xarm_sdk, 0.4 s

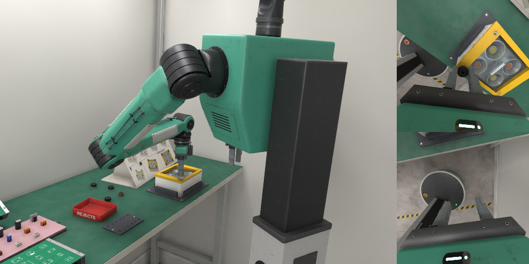R 345 -150 180, 0 0 -100, 50 -87 0, 56. L 473 24 113, -1 -1 -100, 86 -50 0, 24. Base. Camera -737 696 635, 83 -51 -24, -51 -86 6
right.set_servo_cartesian([344.6, -150.4, 179.9, 180.0, 0.1, 30.0])
right.set_gripper_position(430)
left.set_servo_cartesian([473.5, 23.7, 112.8, -179.9, 0.5, 59.8])
left.set_gripper_position(188)
base.move(0.0, 0.0, 0.0)

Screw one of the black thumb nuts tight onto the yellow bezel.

right.set_servo_cartesian([344.4, -150.3, 180.1, 179.9, 0.1, 30.0])
left.set_servo_cartesian([473.0, 23.5, 95.4, -179.9, 0.5, 59.8])
left.set_gripper_position(2)
